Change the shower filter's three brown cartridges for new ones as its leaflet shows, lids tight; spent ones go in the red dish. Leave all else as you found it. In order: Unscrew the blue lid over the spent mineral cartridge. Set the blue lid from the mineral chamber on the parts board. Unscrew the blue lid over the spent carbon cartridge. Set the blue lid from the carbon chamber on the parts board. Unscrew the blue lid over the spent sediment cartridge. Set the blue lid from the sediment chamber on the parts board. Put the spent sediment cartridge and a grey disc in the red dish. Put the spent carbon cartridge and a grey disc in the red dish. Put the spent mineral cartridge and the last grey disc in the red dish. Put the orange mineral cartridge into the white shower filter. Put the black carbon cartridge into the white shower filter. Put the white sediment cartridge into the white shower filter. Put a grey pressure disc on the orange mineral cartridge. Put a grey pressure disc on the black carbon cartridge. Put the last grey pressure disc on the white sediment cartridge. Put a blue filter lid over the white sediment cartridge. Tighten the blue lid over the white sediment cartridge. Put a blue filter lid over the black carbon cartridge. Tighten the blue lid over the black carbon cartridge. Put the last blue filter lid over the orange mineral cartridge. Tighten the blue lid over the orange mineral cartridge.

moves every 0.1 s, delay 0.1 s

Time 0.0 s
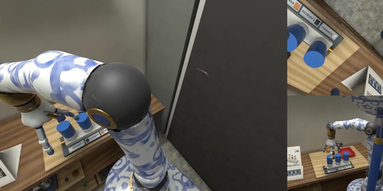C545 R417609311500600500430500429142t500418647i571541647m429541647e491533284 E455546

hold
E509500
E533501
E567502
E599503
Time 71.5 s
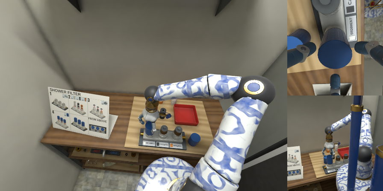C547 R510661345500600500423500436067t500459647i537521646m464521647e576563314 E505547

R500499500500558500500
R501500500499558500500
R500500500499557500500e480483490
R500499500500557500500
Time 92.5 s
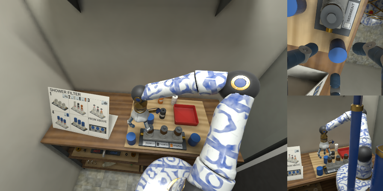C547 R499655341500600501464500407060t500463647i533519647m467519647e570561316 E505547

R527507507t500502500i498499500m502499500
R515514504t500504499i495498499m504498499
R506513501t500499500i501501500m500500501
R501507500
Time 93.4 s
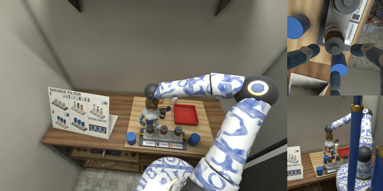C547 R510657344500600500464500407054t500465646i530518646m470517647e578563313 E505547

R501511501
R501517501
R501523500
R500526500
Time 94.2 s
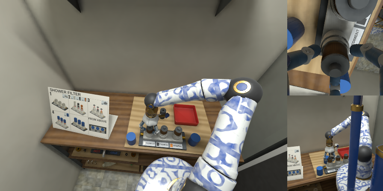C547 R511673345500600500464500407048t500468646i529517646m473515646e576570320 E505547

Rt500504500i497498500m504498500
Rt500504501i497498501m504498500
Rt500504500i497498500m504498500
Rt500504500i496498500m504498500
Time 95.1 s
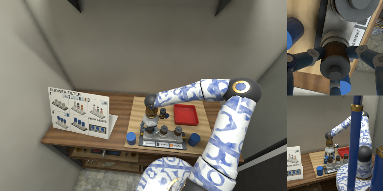C547 R511672345500600500464500407035t500475646i523513646m479512646e576570320 E505547

R501455501t500515493i481489490m519488490e507483481
R502448501t500518492i478488489m522487488e509483478
R506448503t500520491i476486487m524485486
R519459510i475486486m525485485
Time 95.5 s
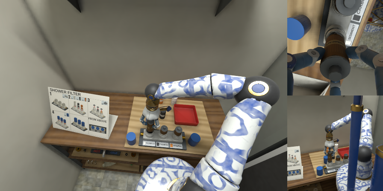C547 R511654345500600501464501407034t500475646i523513646m479512646e579562312 E505547

R532475518
R542495523
R546509525500500500500
R547515526e523519497
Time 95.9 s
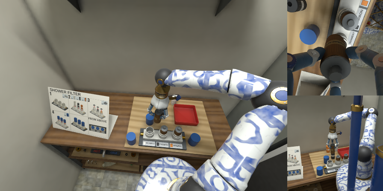C547 R523643352500600500464500407034t500475646i522513646m480512646e586561304 E505547

R547517526
R548518526
R548517526
R547518526
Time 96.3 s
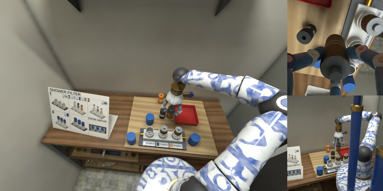C547 R544650363499600499464499407034t500475646i522513646m480512646e596569303 E505547

R545522524
R537530520e512524505
R527536514i475485486m524484486e511526507
R515532508
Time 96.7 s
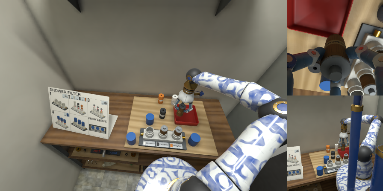C547 R562660373499600499464499407034t500475646i522513646m480512646e601579305 E505547

R505522503
R500511500
R500503500
hold
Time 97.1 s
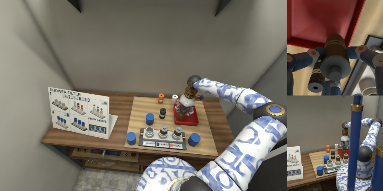C547 R567670375500600500464499407034t500475646i522513646m480512646e603585307 E505547

hold
R500507500
R500515500
R499523500
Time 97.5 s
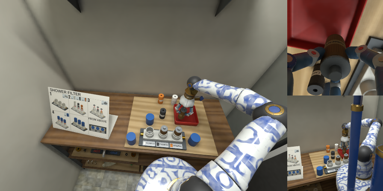C547 R567673375500600500464500407034t500475646i522513646m480512646e603585307 E505547

R499527500
R500522500
R500514499t500516493i481489490m518487490e502509502
R500506499t500506498i493496497m506495497e502506500
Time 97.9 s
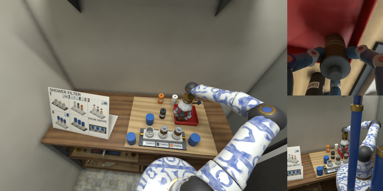C547 R567683375500600500464500407034t500475646i522513646m480512646e603590309 E505547

Rt500499500i501500500m499500500
Rt500499500i501501500m499501500
Rt500498500i501501500m499501500
Rt500498500i502501500m499501500
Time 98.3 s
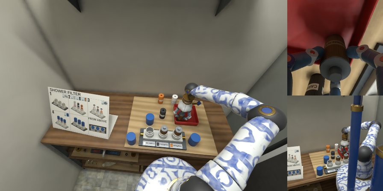C547 R566683375500600500464500407038t500473646i524514646m477513646e603591309 E505547

Rt500494500i505502500m495503500
Rt500493500i506503500m492504500
Rt500495500m494503500
hold
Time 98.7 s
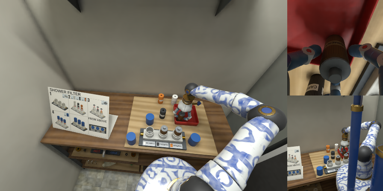C547 R567683375500600500464500407050t500466646i529516646m472516646e603591309 E505547

hold
hold
R500493500
R500484500
R500472500
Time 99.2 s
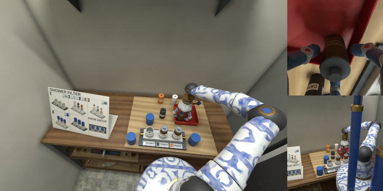C547 R567682375500600500464500407053t500465646i530517646m470517646e603590309 E505547

R499464499
R493465493e499483491
R485472486
R476480477
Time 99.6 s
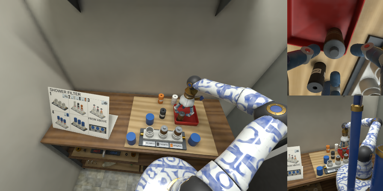C547 R565668374500600500463500407053t500465646i530517646m470517646e603583306 E505547

R468486470
R464489467
R463490466
R463489465e493485495
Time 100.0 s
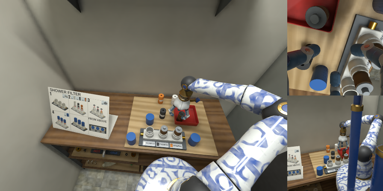C547 R552662362501600501464501407053t500465646i530517646m470517646e600574301 E505547

R464489466
R467491470
R471493474
R481497482
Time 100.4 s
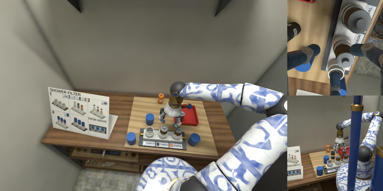C547 R537658348501600501464501407053t500465646i530517646m470517646e596567300 E505547

R490502490
hold
R499501499
hold
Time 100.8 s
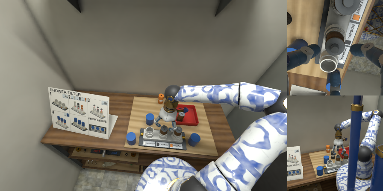C547 R532657342501600500464501407053t500465646i530517646m470517646e594565300 E505547

R500500500
hold
R500505500
R500510500
R500517500
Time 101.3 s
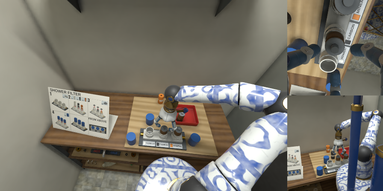C547 R532658342500600500464500407053t500465646i530517646m470517646e594565300 E505547

R500523500
R500526500
R500525500t500502500i499499500m502499500e501514512
R500519500t500504500i497498500m503498500e502512509
